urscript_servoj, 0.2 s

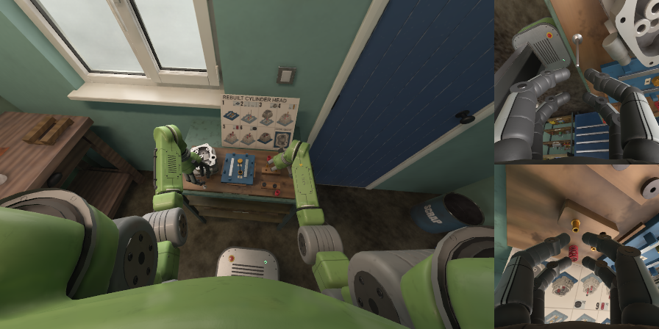R joints -7 -17 60 56 161 93 39, 565 -101 89, 34 20 -92, -50 87 0, 14, tips 18 -15 146, 18 15 147, -18 15 146, -18 -15 146. L joints 17 -28 88 38 140 142 -91, 429 242 138, -12 -29 -95, 93 -38 0, 17, tips 18 17 147, 18 -16 146, -18 -16 147, -18 16 147. Torso joints 830. Base. Head 5 58. Camera 102 7 813, 53 5 -85, 9 -100 0
servoj([-0.1164, -0.2926, 1.0408, 0.9847, 2.8179, 1.6218, 0.6750]) # right
rq_move(226) # right
set_thumb([0.018, -0.015, 0.146]) # right
set_index([0.018, 0.015, 0.147]) # right
set_middle([-0.018, 0.015, 0.146]) # right
set_ring([-0.018, -0.015, 0.146]) # right
servoj([0.2989, -0.4839, 1.5435, 0.6635, 2.4375, 2.4706, -1.5862]) # left
rq_move(220) # left
set_thumb([0.018, 0.017, 0.147]) # left
set_index([0.018, -0.016, 0.146]) # left
set_middle([-0.018, -0.016, 0.147]) # left
set_ring([-0.018, 0.016, 0.147]) # left
set_torso([0.830])
set_base([0.000, 0.000, 0.0000])
set_head([0.0889, 1.0122])

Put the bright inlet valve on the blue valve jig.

servoj([0.2988, -0.4808, 1.5403, 0.6643, 2.4381, 2.4690, -1.5825]) # left
set_index([0.018, -0.017, 0.147]) # left
set_base([0.000, 0.000, 0.0002])
set_head([0.0904, 1.0118])
